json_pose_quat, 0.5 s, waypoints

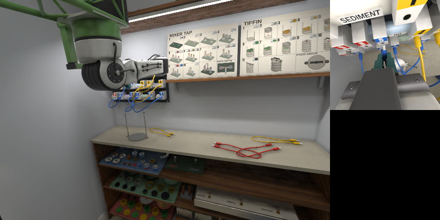R 874 281 377, 60 -1 -80, -1 -100 0, 14. Base. Camera -93 -369 476, 90 34 -26, 34 -94 -7
{"arm": {"position": [0.874, 0.281, 0.377], "rotation": [0.002, 0.949, -0.006, 0.315], "gripper": 0.014}, "base": [0.000, 0.000, 0.000]}

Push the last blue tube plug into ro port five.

{"arm": {"position": [0.891, 0.281, 0.377], "gripper": 0.000}}
